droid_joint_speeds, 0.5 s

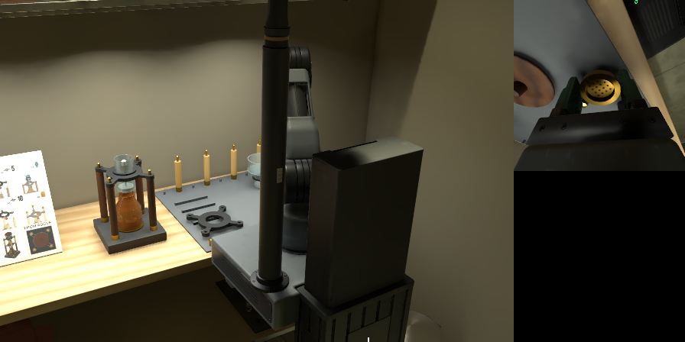R joints 23 34 131 -29 17 122, 347 -152 37, -6 -12 -99, -89 46 0, 57. Torso joints 588. Base. Camera -929 735 880, 78 -47 -41, -51 -86 2

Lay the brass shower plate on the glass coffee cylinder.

[-0.11, -0.47, 0.08, 0.32, 0.34, -0.47, 0.50, 0.000, 0.000, 0.000, 0.000]
